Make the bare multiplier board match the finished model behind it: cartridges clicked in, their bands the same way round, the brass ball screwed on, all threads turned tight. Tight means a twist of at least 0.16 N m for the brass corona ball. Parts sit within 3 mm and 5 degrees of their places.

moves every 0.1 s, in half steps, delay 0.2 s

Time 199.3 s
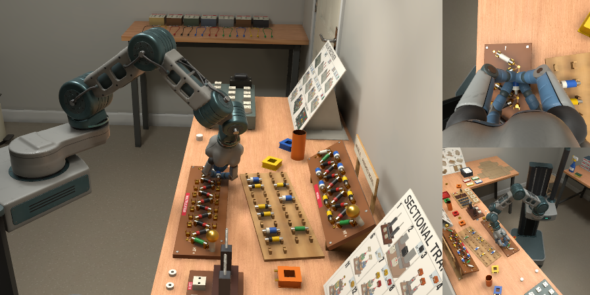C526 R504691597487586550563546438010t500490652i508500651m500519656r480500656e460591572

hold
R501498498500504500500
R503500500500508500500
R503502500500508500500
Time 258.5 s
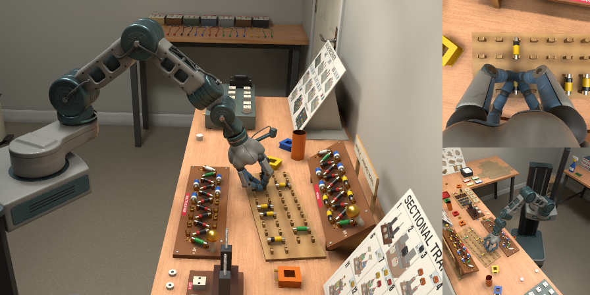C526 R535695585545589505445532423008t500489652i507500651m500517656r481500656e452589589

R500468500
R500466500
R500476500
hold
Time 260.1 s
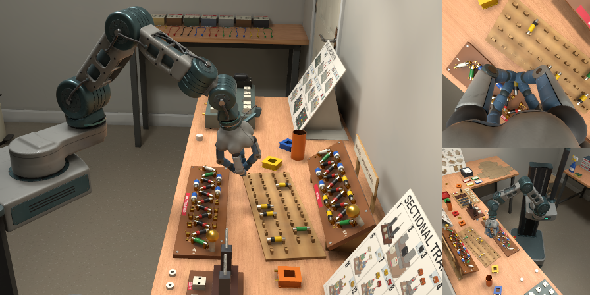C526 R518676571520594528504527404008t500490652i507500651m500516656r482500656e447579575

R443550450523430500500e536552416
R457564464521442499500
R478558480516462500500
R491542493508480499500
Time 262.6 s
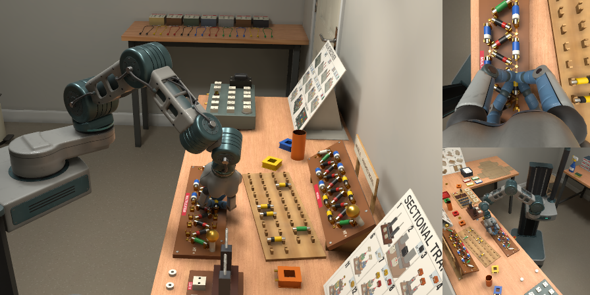C526 R502693559492586550563543435008t500489652i507500651m500517656r481500656e459595550

R498498499500500497500t500496500i505500500m500504500r496500500
R497484495494498485500
R495468491489498476500i502500500
R494474495491498483500m500501499r499500499
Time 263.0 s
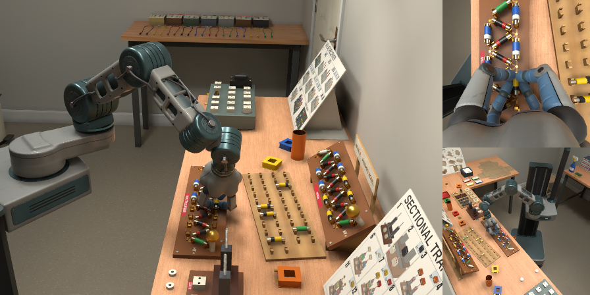C526 R502693559493587549563542435017t500485653i511500652m500521657r477500657e459594550

R498490499t500496502i507500503m500503500r499500500
Rt500493503i510500504
Rt500497504i504500505m500497501r503500501
Rt500506503i495500503m500491501r509500501
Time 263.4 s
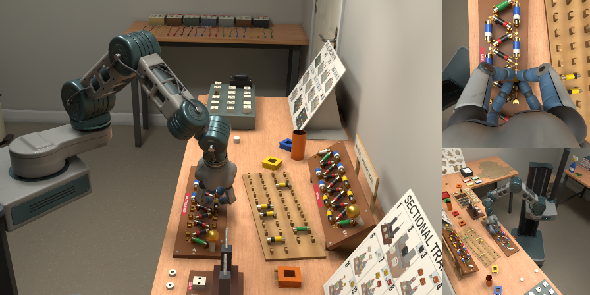C526 R502689557502589545568532434021t500482654i515500653m500523656r476500656e452589555

Rm500490501r510500501
Rt500504500i497500500m500494500r510500500
Rt500504500i497500500m500495500r505500500
Rt500503499i497500499m500496498r503500498
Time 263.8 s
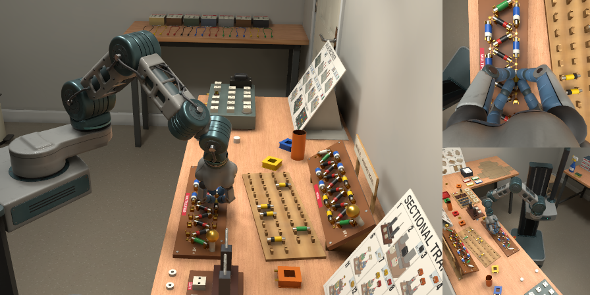C526 R502689558502589545568532434011t500486657i514500657m500516658r483500658e452589555

Rt500510495i486500492m500486492r513500492
Rt500504498i494500497m500493497r507500497
Rt500506497i491500495m500491495r510500495
Rt500501500i499500500m500498500r503500500
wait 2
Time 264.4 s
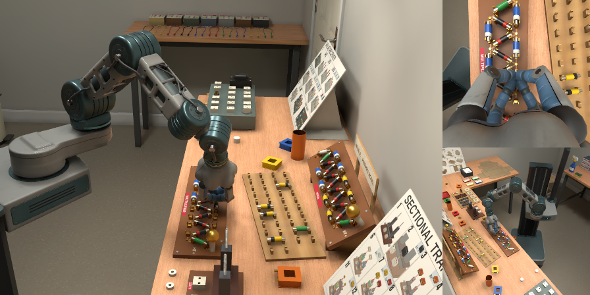C526 R502688558502589545568532434004t500488657i512500656m500512657r489500657e452589555

Rt500501500i499500500m500499500r501500500
R500506500t500502499i497500498m500496498r503500498
R499512502t500501499i499500499m500498499r502500499
R499514502t500502499i496500498m500496498r505500498
R500518503t500502499
R500524503
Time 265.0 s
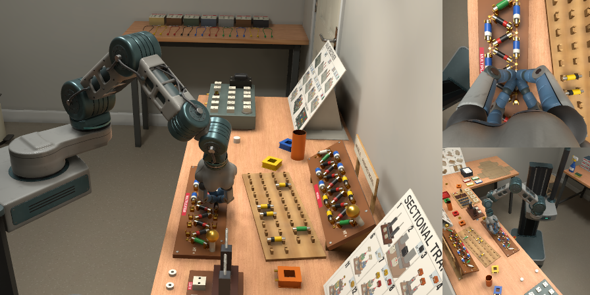C526 R502689558502589545568532434005t500488657i512500656m500512657r489500657e452589555

R502526504i497500499
R500524503
hold
hold
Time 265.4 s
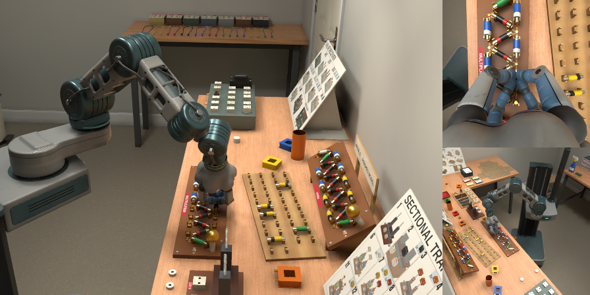C526 R502691558502589545569531434005t500488657i512500657m500512656r489500657e453590555

R502508504
R503488502500504503500r504500499
R513456500498516503500t500499499i501500499m500500499r500500499
R527428495492532504500t500492500i508500500m500507500r492500500
R551436487489556504500t500488501i512500501m500512501r487500501
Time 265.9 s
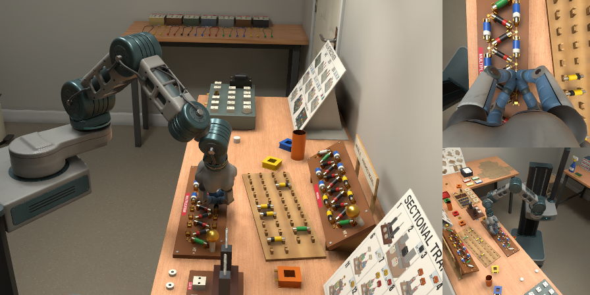C526 R502690558502589545567532433005t500488657i512500657m500512657r489500657e452589555

R576462481486576504500t500489501i511500501m500511501r488500501e494484531
R583484479490584503500m500508501
R580494482494586498500
R580506479498588493500
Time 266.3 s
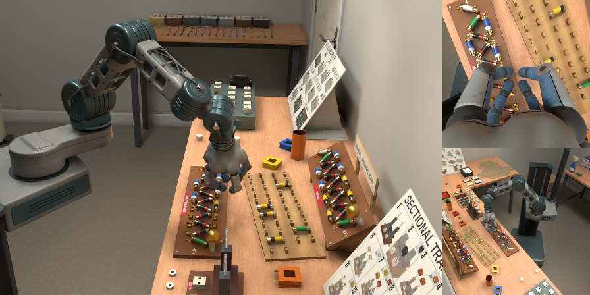C526 R510679556512592537543529414021t500479657i520500657m500519657r481500657e450583560

R580516479500588490500
R572534483503580487500
R560548486504566485500
R536548490503546490500
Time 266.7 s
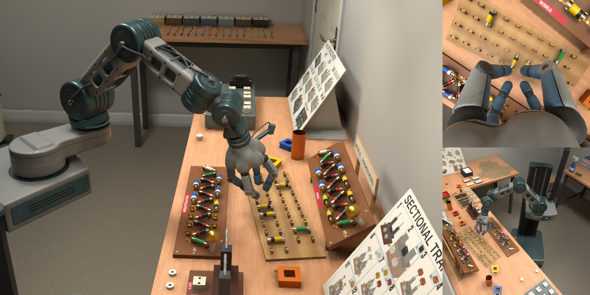C526 R531679550533593517475526407031t500475657i524500657m500525658r475500658e452584565

R514538496502528494500
R503522500501512496500
hold
hold
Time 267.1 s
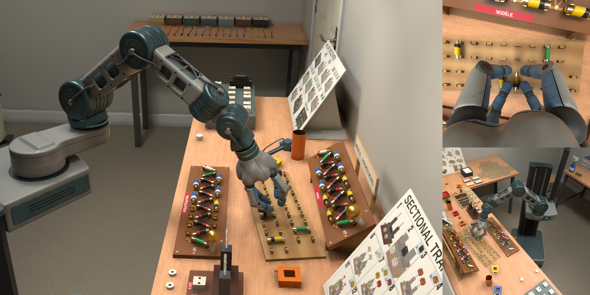C526 R539688548544590506446532422031t500475657i524500657m500525658r475500658e456589567

hold
R500516500500502500500
R500530500
R500532500
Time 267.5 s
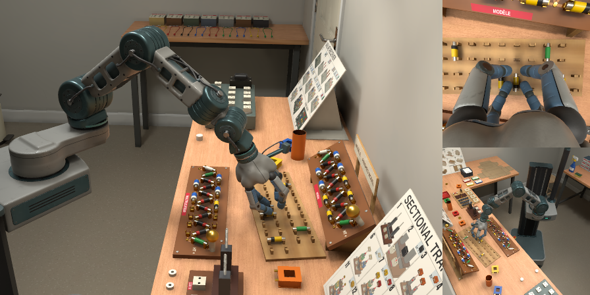C526 R540689548545589505445532423031t500475657i524500657m500525658r475500658e456589567

R500524500
R500512500
R499506502
Rt500505500i495500500m500495500r505500500
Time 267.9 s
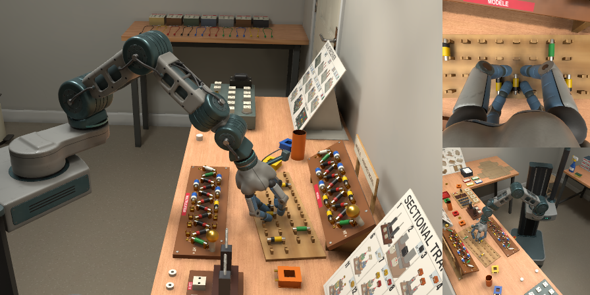C526 R540694548545589505444532423030t500475657i524500657m500524657r476500658e458592566

Rm500496500
Rt500505500m500496500
Rt500505500i495500500m500501500r499500500
Rt500502499i497500499m500497499r503500499
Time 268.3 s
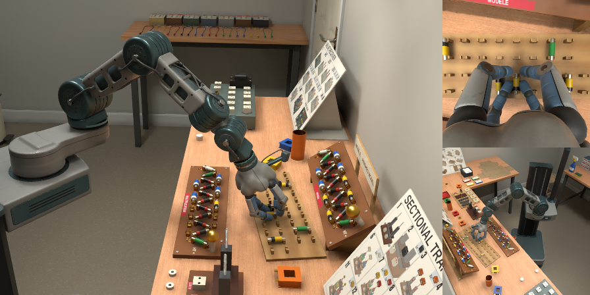C526 R540695548545589505444532423023t500479658i521500657m500521657r479500657e458592566

Rt500508495i487500493m500486493r514500493
Rt500515491i476500485m500474485r527500485
R500502500t500520487i470500478m500466477r534500477
Rt500515491i476500483
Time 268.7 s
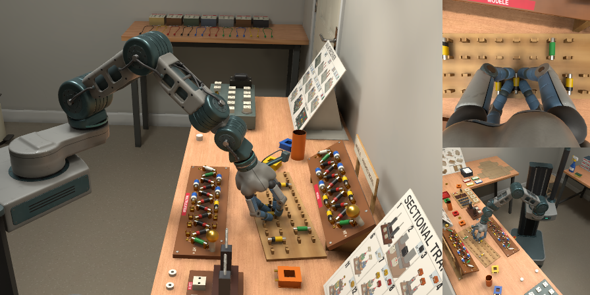C526 R540695548545589505444532423017t500484656i516500656m500519657r481500657e458592566

Rt500513492
R500498500i479500485
R500490500m500469479
R500480500
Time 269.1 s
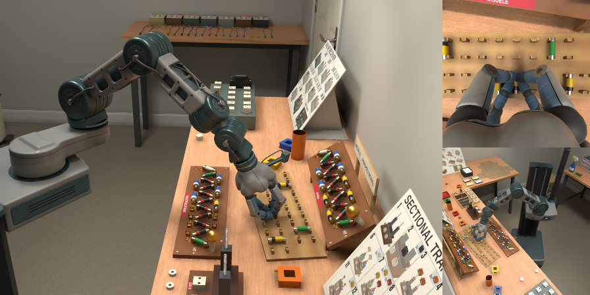C526 R540695548545589505444532423008t500490652i508500651m500517656r482500656e458592566

R500470500e485490509
R500464500
R500476500
R501492498
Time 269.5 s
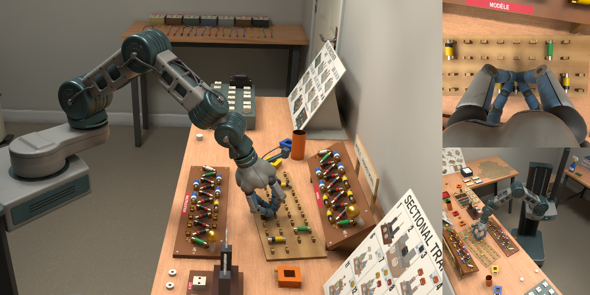C526 R540691548545589505444532423008t500490652i508500651m500517656r482500656e457591567

hold
hold
R497482500497496500500
R490462500497488500500
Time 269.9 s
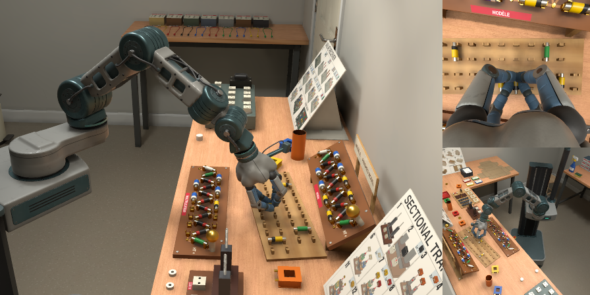C526 R540688548545589505444532423008t500490652i508500651m500517656r482500656e456589568

R462438500498468503500
R429428500495448506500
R398440501493428505500
R378466503495414503500
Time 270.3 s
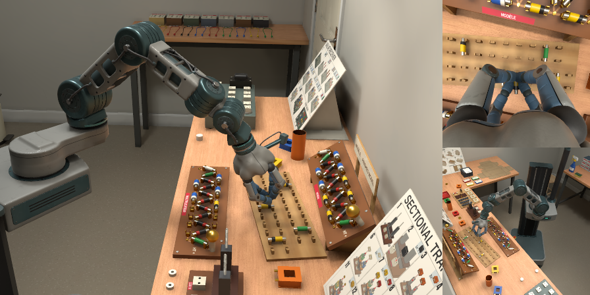C526 R536681548543590508453530417008t500490652i508500651m500517656r482500656e452585568

R374488502498410499500
R379504501501412496500
R385520501505418491500
R394536503506424489500e477518464
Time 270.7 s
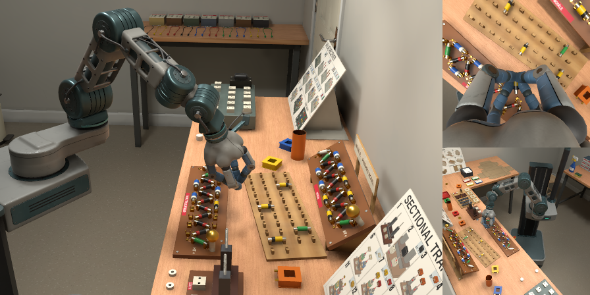C526 R512672549532591526506525403008t500490652i508500651m500517656r482500656e440577564

R412558502507434488500
R436574503507446488500
R464570500506464492500
R486550499502480497500
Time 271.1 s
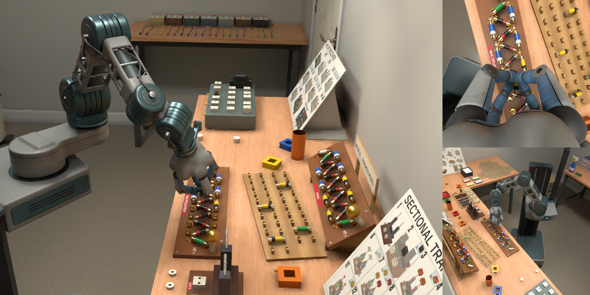C526 R490679550521588543558524422008t500490652i508500651m500517656r482500656e435580557

R494528501
R500514500500498500500
R500506500
hold
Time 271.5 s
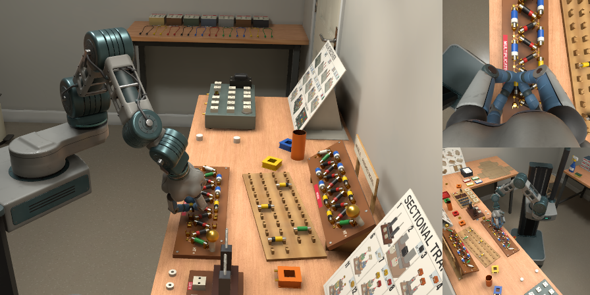C526 R485690550516586549572524435008t500490652i508500651m500517656r482500656e437586551

hold
R500500500
hold
R500502500
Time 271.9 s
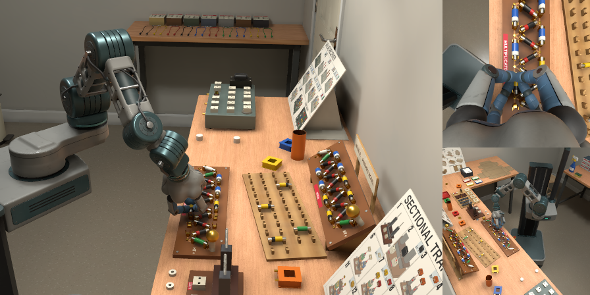C526 R485691550516586549572524435008t500490652i508500651m500517656r482500656e438587551

R500506500
R500508500
R500508500
R500508500
R500508500
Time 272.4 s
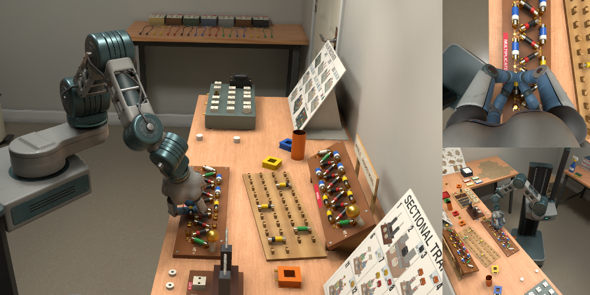C526 R485693550516586549572524435008t500490652i508500651m500517656r482500656e438587550

R500508500
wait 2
R500502500t500509494i484500489m500476485r525500484
R500500500t500503498i494500497m500491496r509500496
R500500500t500499500i501500500m500501500r499500500
R500498500499500502500t500497500i503500500m500503500r497500500
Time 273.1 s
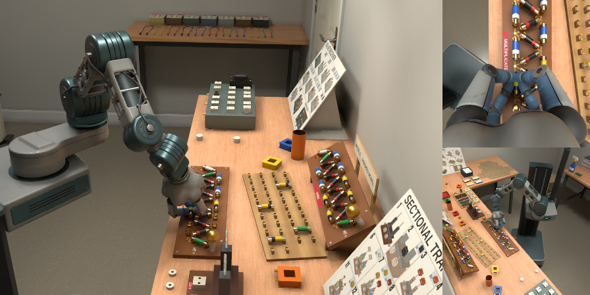C526 R485693550516586549572524435009t500490652i508500651m500517656r482500656e438588550

R503492500498500509500t500496500i504500500m500504500r496500500
R504484498495500516500
R502478497494500521500i502500500
R503478500494498521500r500500499
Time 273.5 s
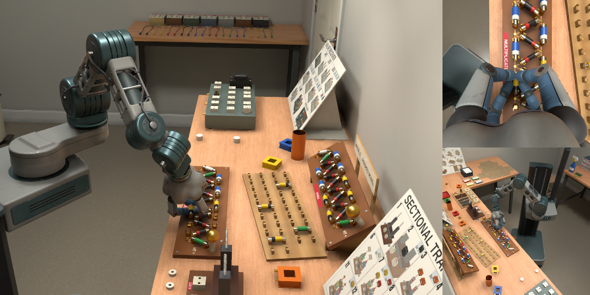C526 R485692550512587548571526435017t500486653i512500652m500521656r477500657e439587551

Rt500495502i506500503m500502500r499500500
R502496501499500504500t500493504i509500504m500502501r498500501
Rt500492504i510500504m500503501
Rt500499503i501500504m500496501r504500501
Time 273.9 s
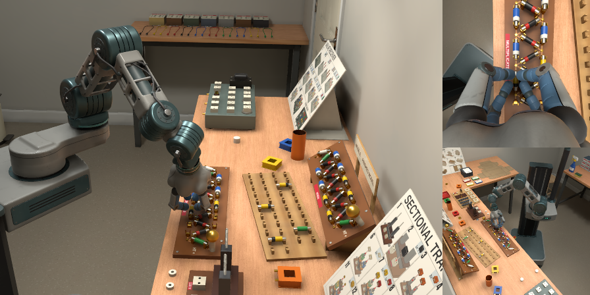C526 R485689550502589545568532434022t500482654i515500653m500523656r477500656e442585554

Rt500509501i493500502m500489500r511500500
Ri491500501m500488500r512500500
Rt500502499i496500498m500495498r505500498
Rt500509495i484500492m500484492r516500492
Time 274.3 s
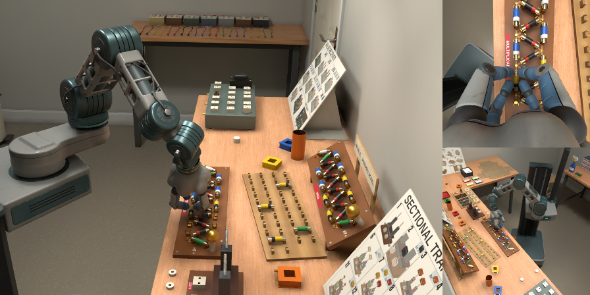C526 R485688550502589545568532434017t500483657i517500657m500518658r482500658e442585554

Rt500503499i495500498m500495498r505500498
Rt500512495i484500492m500484492r517500492
Rt500505498i492500496m500491496r508500496
Rt500500501i499500500m500499500r501500500
Rt500500502i502500502m500501502r498500502
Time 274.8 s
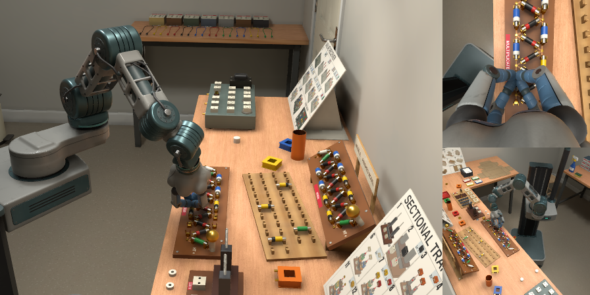C526 R485688550502589545568532434003t500489656i510500655m500511656r490500655e442585554

Rt500499500i499500500m500499500r501500500
Rt500501500i500500501m500499501r500500501
Rt500503498i496500498m500496498r504500498
R500506500t500507497i491500495m500490495r509500495
R500512500t500505498i492500496m500491496r508500496
R500514500t500502499i497500498m500496498r504500498
R500518500i497500499r503500499
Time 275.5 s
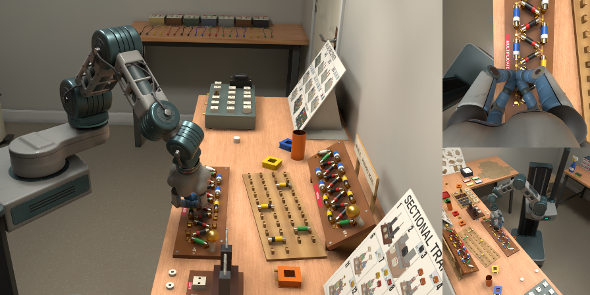C526 R485689550502589545568532434005t500488657i511500656m500512657r489500657e442586554

R499524502t500501499
R500524503
R500524503
hold
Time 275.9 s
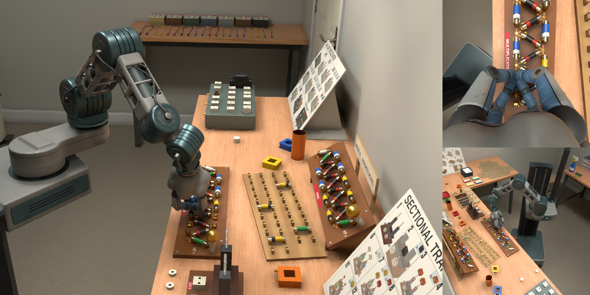C526 R485691550502589545569531434005t500488657i511500657m500511657r490500656e442586553

Rr502500500
Rm500497499
R500520503
R500506503
R503484502499504502500i497500499r501500500
R512446504490516497500t500498500i501500499m500501499r497500500
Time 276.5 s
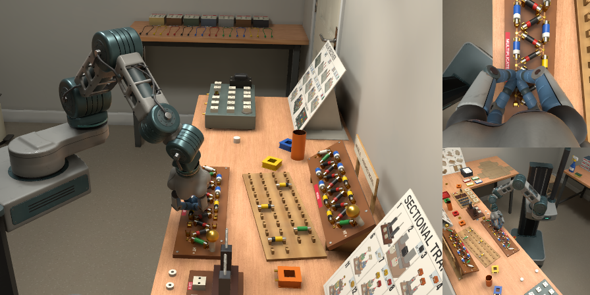C526 R485691550502589545569531434005t500488657i511500657m500511656r490500656e442587553

R527416508476530489500t500492500i509500500m500508500r491500500
R547426514462546477500t500489501i513500501m500513501r487500501
R568450521456558468500t500490501i512500501r488500501
R582470519466568466500
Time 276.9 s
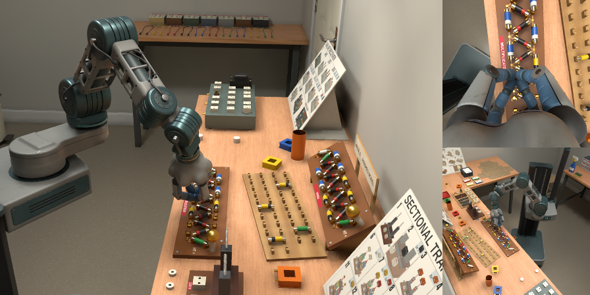C526 R488681550510593536561523424010t500485657i513500656m500514656r487500656e437579561

R590482515481572470500m500503500
R598494514504572482500r499500500
R603502512522570492500e555528505
R605514512534570496500e570540489
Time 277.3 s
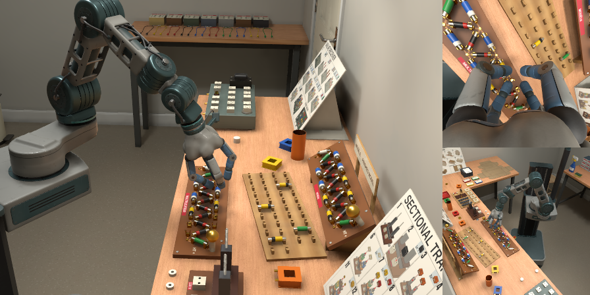C526 R505673553539592502520493402031t500475658i524500657m500525658r475500657e428573580

R604526513538568497500
R593550512539560495500
R577570510537552496500
R548566504525536497500
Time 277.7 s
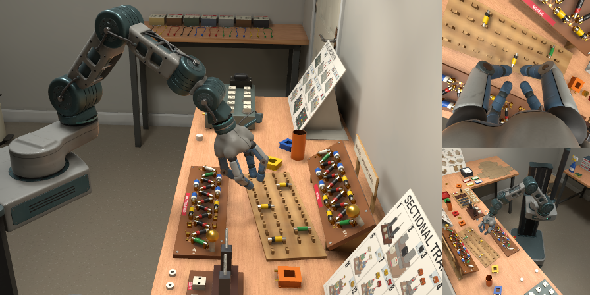C526 R527675556543590500469514406031t500475658i525500657m500525657r475500657e442580579

R520550503514520498500
R504526501
R500510500501502498500
hold
